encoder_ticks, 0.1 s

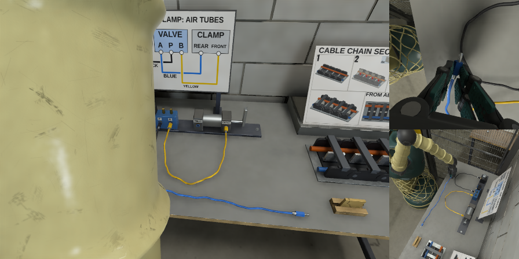R joints 156 5 22 127 -23 -34 -22, 556 -79 80, 0 1 -100, 87 -50 0, 14. Torso joints 526. Camera 161 -317 651, 71 -2 -70, -5 -100 -3
3828,2110,2300,3494,1781,1656,1799,14,526

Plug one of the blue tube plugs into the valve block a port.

3818,2088,2261,3437,1846,1633,1885,0,525
